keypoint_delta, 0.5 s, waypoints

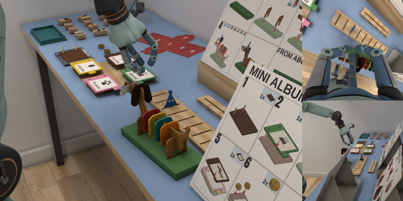R -44 455 1078, 35 91 21, 50 1 -86, 17, tips 0 -17 146, 14 8 146, -14 8 146. Base. Camera 1429, -3 46 89, 100 5 0

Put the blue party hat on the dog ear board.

R555571549519493504518493494t500500500i500500500m500500500 B500500500
